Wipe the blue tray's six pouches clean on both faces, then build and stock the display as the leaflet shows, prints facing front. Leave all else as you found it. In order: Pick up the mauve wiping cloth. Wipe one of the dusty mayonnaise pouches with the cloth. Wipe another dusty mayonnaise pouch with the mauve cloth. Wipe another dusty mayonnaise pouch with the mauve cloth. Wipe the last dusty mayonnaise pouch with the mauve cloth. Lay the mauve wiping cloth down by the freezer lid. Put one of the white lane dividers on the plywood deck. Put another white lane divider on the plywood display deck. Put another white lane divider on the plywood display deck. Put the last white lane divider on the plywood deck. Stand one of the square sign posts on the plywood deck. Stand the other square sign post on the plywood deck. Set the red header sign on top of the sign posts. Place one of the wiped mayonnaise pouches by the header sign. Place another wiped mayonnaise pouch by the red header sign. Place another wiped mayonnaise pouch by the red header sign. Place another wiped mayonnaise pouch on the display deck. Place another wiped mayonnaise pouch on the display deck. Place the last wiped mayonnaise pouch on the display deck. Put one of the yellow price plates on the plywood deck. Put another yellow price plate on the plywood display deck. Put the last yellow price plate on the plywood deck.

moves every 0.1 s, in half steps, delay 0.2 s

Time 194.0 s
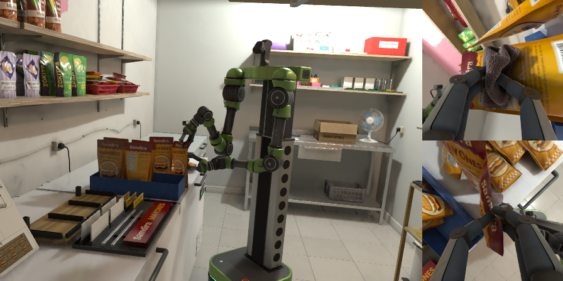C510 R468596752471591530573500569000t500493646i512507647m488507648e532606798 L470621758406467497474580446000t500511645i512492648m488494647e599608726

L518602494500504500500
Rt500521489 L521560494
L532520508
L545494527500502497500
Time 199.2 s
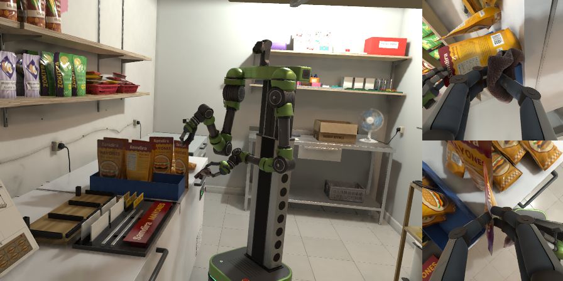C510 R469593748470591530571500570000t500490647i512505647m488504647e530605793 L505634753403509478519588457000t500511645i512493647m488495647e616607711

R508496475 L504502501
hold
hold
hold
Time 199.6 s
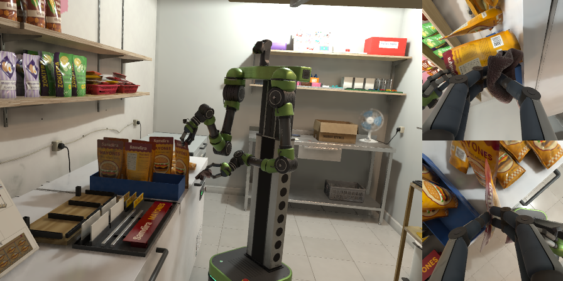C510 R470592743470591529569500572000t500490648i512504646m488503646e529604790 L506635753402507480515590458000t500511645i512493647m488495647e617607709

hold
hold
Rt500525487
Rm500496502
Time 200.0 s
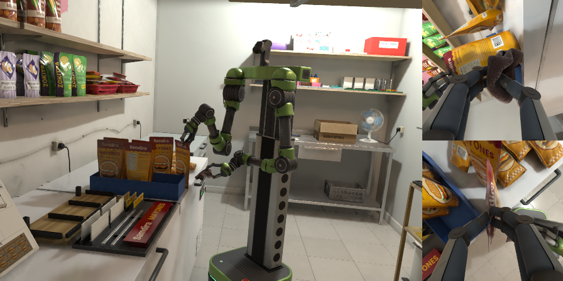C510 R470592742470591529569500572000t500487649i512500645m488498642e529604790 L506635753402507480515590458000t500511645i512493647m488495647e617607709

hold
Rm500495500
hold
hold
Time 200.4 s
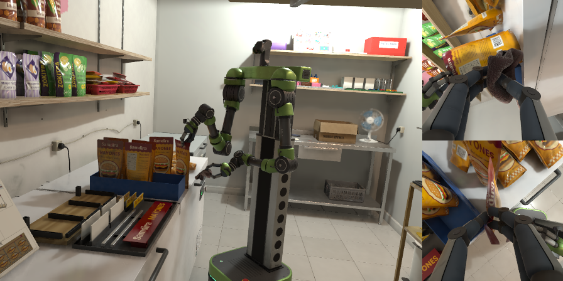C510 R470592742470591529569500572000t500487649i512500645m488498642e529604790 L506635753402507480515590458000t500511645i512493647m488495647e617607709

R500504503t500521489i500493497m500495497
Rt500505495i500508500m500508501
Rt500488497i500518501m500519502
Rt500485497i500526502m500527507
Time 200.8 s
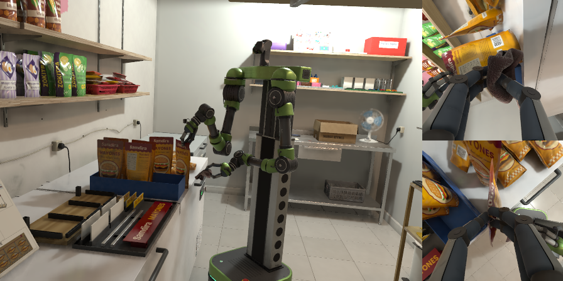C510 R470592742470591529569500572000t500487649i512501645m488497641e529604790 L506635753402507480515590458000t500511645i512493647m488495647e617607709

Rt500481498i500523501m500528504
Rt500490500m500526502
Ri500506500m500520500
Rm500514499
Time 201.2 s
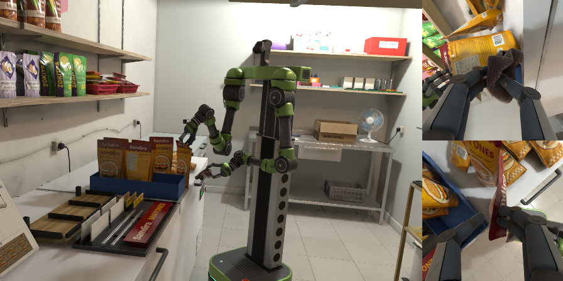C510 R470593742470591529569500572035t500472645i512525646m488523646e529604790 L506635753402507480515590458000t500511645i512493647m488495647e617607709

hold
Rm500496500
Rm500490501
Rm500489501
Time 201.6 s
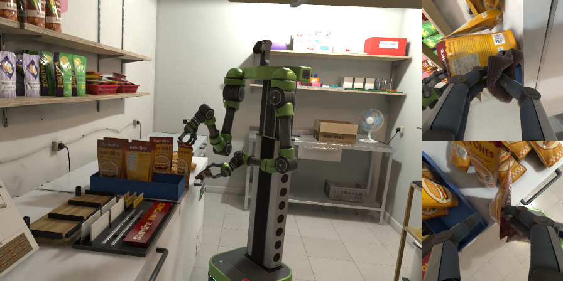C510 R470593742470591529569500572047t500470646i512528646m488540646e529604791 L506635753402507480515590458000t500511645i512493647m488495647e617607709

hold
hold
hold
hold
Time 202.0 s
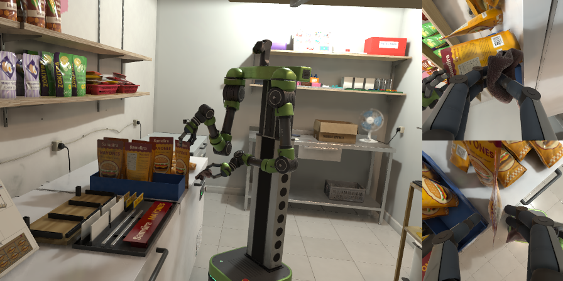C510 R470593742470591529569500572041t500470646i512528646m488529647e529604791 L506635753402507480515590458000t500511645i512493647m488495647e617607709

hold
hold
hold
hold
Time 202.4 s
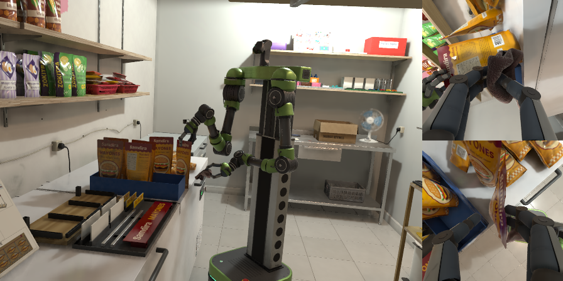C510 R470593742470591529569500572041t500470646i512528646m488528647e529604791 L506635753402507480515590458000t500511645i512493647m488495647e617607709

hold
R497506510500502500500
R492512522500504500500
R489518532500506500500
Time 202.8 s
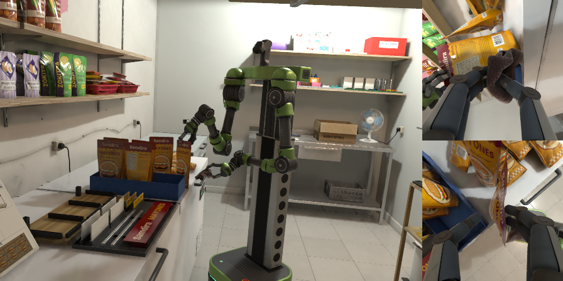C510 R470593742470591529569500572041t500470646i512528646m488528647e529604791 L506635753402507480515590458000t500511645i512493647m488495647e617607709

R489520535500508500500t500504500i500496500m500496500
R490524531t500503499i500498499m500497499
R492526522500506500500t500509498i500494499m500493499
R496528515t500502500i500499500m500499500
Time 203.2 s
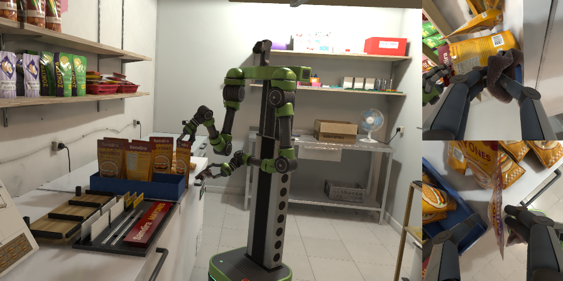C510 R468596747471591530572500570038t500472646i512527646m488527647e531606795 L506635753402507480515590458000t500511645i512493647m488495647e617607709

R499528507t500506498i500495499m500495499
R502520504t500498501i500500501m500501501
R502512501
hold
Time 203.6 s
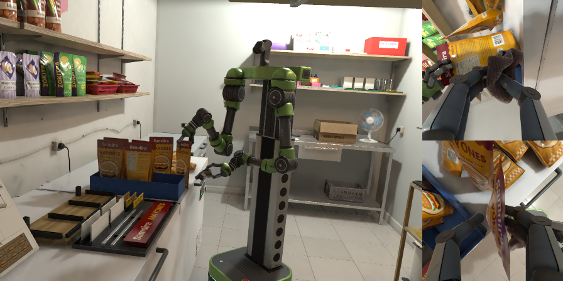C510 R467601749472591531573500568028t500478644i512523646m488523646e532607798 L506635753402507480515590458000t500511645i512493647m488495647e617607709

Rt500503501i500497500m500496500
Rt500504500i500495500m500494500
Rt500505500i500495500
Rt500505500i500495500m500495500
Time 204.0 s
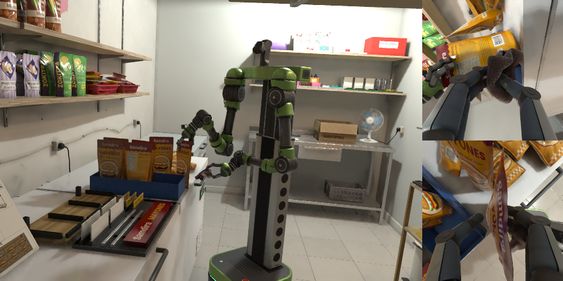C510 R467602749472591531573499568029t500477646i512523647m488522647e533607799 L506635753402507480515590458000t500511645i512493647m488495647e617607709

Rt500505500i500495500m500494500
Rt500505500i500495500m500494500
Rt500505500i500495500m500494500
Rt500505500i500495500m500494500
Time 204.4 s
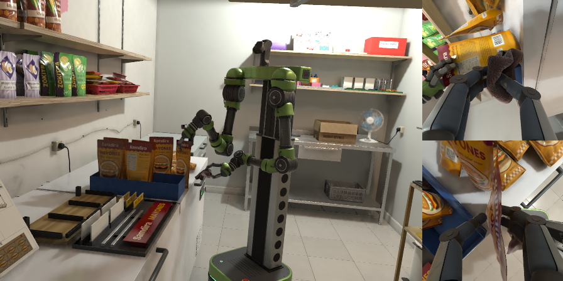C510 R467602749472591531573500568017t500483646i512517647m488516647e533607799 L506635753402507480515590458000t500511645i512493647m488495647e617607709

Rt500505500i500495500m500494500
Rt500505500i500495500m500494500
Rt500505500i500495500m500494500
Rt500506500i500495500m500494500
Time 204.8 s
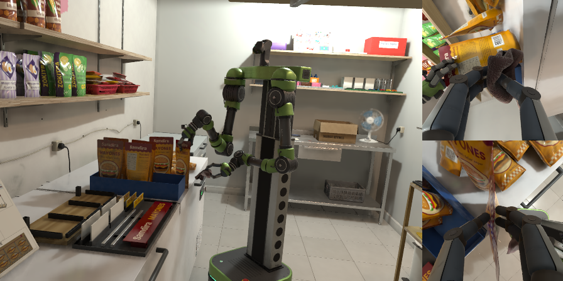C510 R467602749472591531573500568005t500488646i512512647m488510647e533607799 L506635753402507480515590458000t500511645i512493647m488495647e617607709

Rt500506499i500494499m500493499
Rt500507499i500494499m500493499
Rt500503499i500493500
Ri500493499m500496498
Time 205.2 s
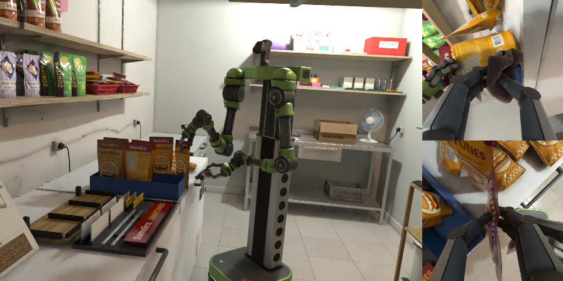C510 R467602749472591531573500568000t500491647i512508647m488506648e533607799 L506635753402507480515590458000t500511645i512493647m488495647e617607709

Rt500505498i500494499m500495498
Rt500512495i500493496m500490496
Rt500518491i500489493m500485493
Rt500523488i500485492m500482491
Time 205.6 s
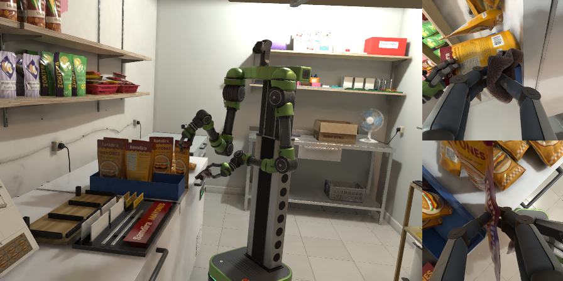C510 R467602749472591531573500568000t500490647i512506648m488506648e533607799 L506635753402507480515590458000t500511645i512493647m488495647e617607709

Rm500482491
hold
hold
R502484501
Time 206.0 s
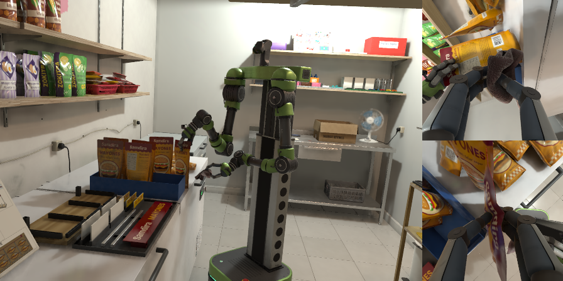C510 R467602749472591531573499568000t500491646i512508648m488506649e533607799 L506635753402507480515590458000t500511645i512493647m488495647e617607709

R502470501
R502458501
R502454501
R502450501t500520490
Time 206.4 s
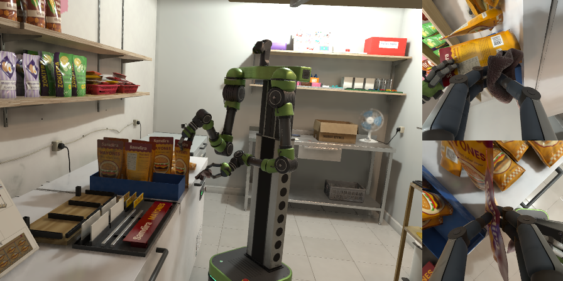C510 R467599749472591531573499568000t500492646i512509649m488508650e531606797 L506635753402507480515590458000t500511645i512493647m488495647e617607709

R504452501
R506458499m500478489
hold
hold
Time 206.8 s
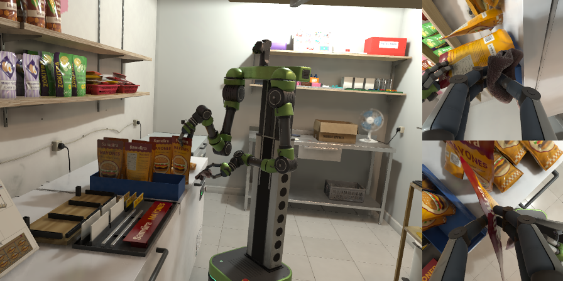C510 R467593750472591531573499568000t500493646i512509649m488509650e529605793 L506635753402507480515590458000t500511645i512493647m488495647e617607709

Ri500482491
hold
hold
hold
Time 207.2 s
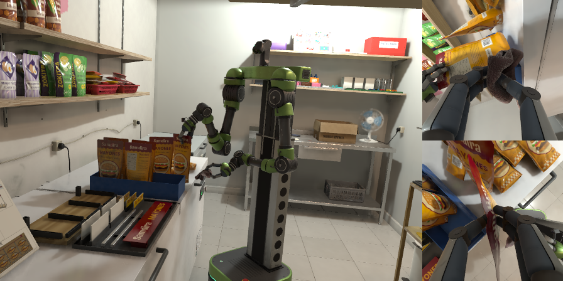C510 R467591749472591531573499568000t500494645i512509649m488509650e528604792 L506635753402507480515590458000t500511645i512493647m488495647e617607709

hold
hold
hold
R504492501
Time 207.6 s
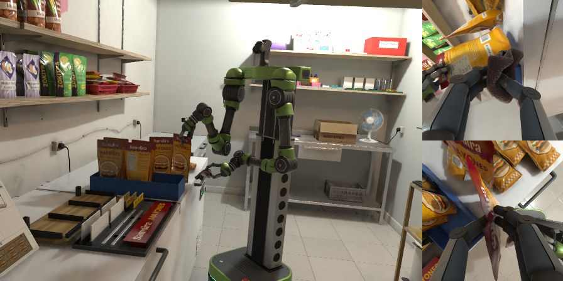C510 R467591749472591531573499568000t500495645i512510649m488509650e528604792 L506635753402507480515590458000t500511645i512493647m488495647e617607709

hold
hold
R498490496502496501500
R492482488502492501500
